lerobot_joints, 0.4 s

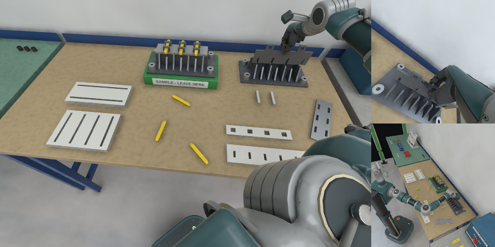R joints 108 101 -104 76 71 -54 20, 396 -729 135, 3 -5 -100, 75 -66 6, 1, tips 14 39 124, 23 54 125, 5 55 125, -10 43 56, -22 42 51. Torso joints 683. Base. Head -35 56. Camera 110 -49 542, 46 -32 -83, -57 -82 0
{"j1.pos": 108.3, "j2.pos": 101.1, "j3.pos": -104.3, "j4.pos": 76.0, "j5.pos": 71.4, "j6.pos": -54.2, "j7.pos": 20.4, "grip.pos": 1, "thumb_x.pos": 14.4, "thumb_y.pos": 38.8, "thumb_z.pos": 124.0, "index_x.pos": 23.4, "index_y.pos": 54.4, "index_z.pos": 125.2, "middle_x.pos": 5.3, "middle_y.pos": 54.7, "middle_z.pos": 125.1, "ring_x.pos": -10.1, "ring_y.pos": 43.0, "ring_z.pos": 55.7, "little_x.pos": -22.1, "little_y.pos": 42.0, "little_z.pos": 51.2, "t1.pos": 682.6, "forward.pos": 0.0, "left.pos": 0.0, "turn_left.pos": 0.0, "pan.pos": -35.0, "tilt.pos": 56.0}

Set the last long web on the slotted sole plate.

{"j1.pos": 107.5, "j2.pos": 101.1, "j3.pos": -105.2, "j4.pos": 76.0, "j5.pos": 71.6, "j6.pos": -52.6, "j7.pos": 21.0, "grip.pos": 0, "thumb_x.pos": 16.9, "thumb_y.pos": 59.0, "thumb_z.pos": 115.9, "index_x.pos": 21.5, "index_y.pos": 44.2, "index_z.pos": 121.0, "middle_x.pos": 5.1, "middle_y.pos": 45.6, "middle_z.pos": 120.1, "ring_x.pos": -10.2, "ring_y.pos": 43.3, "ring_z.pos": 55.5, "little_x.pos": -21.4, "little_y.pos": 41.1, "little_z.pos": 51.0, "t1.pos": 682.8, "forward.pos": 0.0, "left.pos": 0.0, "turn_left.pos": 0.0, "pan.pos": -34.9, "tilt.pos": 56.0}
